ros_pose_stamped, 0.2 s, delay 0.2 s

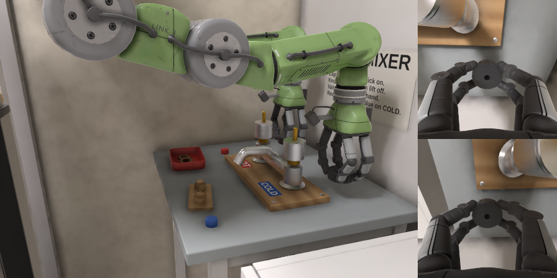R 606 -89 57, 0 0 -100, 0 100 0, 31, tips 19 -24 146, 18 23 146, -18 24 146, -18 -24 146. L 614 164 57, 0 0 -100, 0 100 0, 31, tips 19 23 146, 18 -24 146, -18 -24 146, -18 24 146. Base. Camera 178 -641 341, 24 92 -30, 97 -25 -2
right_pose: {position: {x: 0.6064, y: -0.0891, z: 0.0574}, orientation: {x: -0.002, y: 1.000, z: -0.001, w: 0.000}}
right_gripper: {position: 0.0314}
right_thumb: {thumb_x: 0.0189, thumb_y: -0.0240, thumb_z: 0.1455}
right_index: {index_x: 0.0184, index_y: 0.0234, index_z: 0.1455}
right_middle: {middle_x: -0.0184, middle_y: 0.0242, middle_z: 0.1458}
right_ring: {ring_x: -0.0184, ring_y: -0.0241, ring_z: 0.1458}
left_pose: {position: {x: 0.6136, y: 0.1638, z: 0.0572}, orientation: {x: -0.001, y: 1.000, z: 0.000, w: 0.002}}
left_gripper: {position: 0.0313}
left_thumb: {thumb_x: 0.0190, thumb_y: 0.0234, thumb_z: 0.1457}
left_index: {index_x: 0.0184, index_y: -0.0239, index_z: 0.1456}
left_middle: {middle_x: -0.0184, middle_y: -0.0244, middle_z: 0.1460}
left_ring: {ring_x: -0.0184, ring_y: 0.0237, ring_z: 0.1457}
base: {forward: 0.0000, left: 0.0000, turn_left: 0.000}

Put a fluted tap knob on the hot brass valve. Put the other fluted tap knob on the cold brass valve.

right_pose: {position: {x: 0.5810, y: -0.0741, z: 0.1436}, orientation: {x: -0.002, y: 1.000, z: -0.001, w: -0.001}}
right_gripper: {position: 0.0166}
right_thumb: {thumb_x: 0.0182, thumb_y: -0.0034, thumb_z: 0.1375}
right_index: {index_x: 0.0184, index_y: -0.0064, index_z: 0.1325}
right_middle: {middle_x: -0.0184, middle_y: -0.0078, middle_z: 0.1318}
right_ring: {ring_x: -0.0184, ring_y: 0.0069, ring_z: 0.1328}
left_pose: {position: {x: 0.5860, y: 0.1508, z: 0.1418}, orientation: {x: -0.001, y: 1.000, z: 0.000, w: 0.000}}
left_gripper: {position: 0.0163}
left_thumb: {thumb_x: 0.0180, thumb_y: 0.0026, thumb_z: 0.1379}
left_index: {index_x: 0.0184, index_y: 0.0063, index_z: 0.1324}
left_middle: {middle_x: -0.0184, middle_y: 0.0072, middle_z: 0.1324}
left_ring: {ring_x: -0.0184, ring_y: -0.0068, ring_z: 0.1322}
